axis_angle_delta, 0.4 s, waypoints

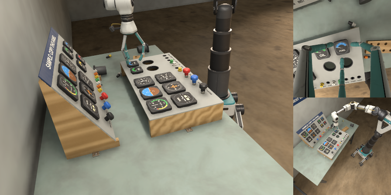R 448 -582 919, 0 0 -100, -90 44 0, 68, tips 0 -41 200, 35 20 200, -35 20 200. Base. Camera 1599 -413 1392, -85 -8 -53, -5 100 -8

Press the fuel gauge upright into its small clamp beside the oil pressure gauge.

position: 0.0 0.0 0.0; rotation: 0.60 0.76 0.24 0.1; gripper: 4.6; thumb: 0.0 1.3 0.0; index: -1.1 -0.6 0.0; middle: 1.1 -0.6 0.0
base: 0.0 0.0 0.0
